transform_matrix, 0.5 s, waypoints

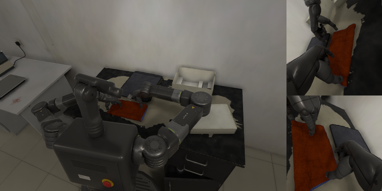R 505 -17 56, -5 6 -100, 75 66 0, 47, tips 15 4 125, 15 89 125, 6 43 74, -10 40 66, -21 39 60. L 443 135 59, 12 5 -99, -53 85 -3, 47, tips 15 -4 125, 15 -89 125, 6 -43 74, -10 -40 66, -22 -39 60. Base. Camera -209 -303 870, 68 23 -70, 22 -97 -10
right matrix: -0.654 0.755 -0.050 0.505 0.753 0.656 0.056 -0.017 0.075 -0.001 -0.997 0.056; gripper: 0.047; thumb: 0.015 0.004 0.125; index: 0.015 0.089 0.125; middle: 0.006 0.043 0.074; ring: -0.010 0.040 0.066; little: -0.021 0.039 0.060
left matrix: -0.838 -0.531 0.124 0.443 -0.529 0.847 0.048 0.135 -0.130 -0.025 -0.991 0.059; gripper: 0.047; thumb: 0.015 -0.004 0.125; index: 0.015 -0.089 0.125; middle: 0.006 -0.043 0.074; ring: -0.010 -0.040 0.066; little: -0.022 -0.039 0.060
base: 0.000 0.000 0.000

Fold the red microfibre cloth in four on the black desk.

right matrix: -0.972 0.221 -0.079 0.522 0.219 0.975 0.033 0.045 0.085 0.015 -0.996 0.044; gripper: 0.046; thumb: 0.015 0.005 0.125; middle: 0.006 0.044 0.074; ring: -0.010 0.040 0.065
left matrix: -0.974 0.078 0.212 0.439 0.071 0.997 -0.041 0.072 -0.215 -0.024 -0.976 0.047; gripper: 0.046; thumb: 0.015 -0.005 0.125; middle: 0.006 -0.044 0.074; little: -0.021 -0.039 0.060
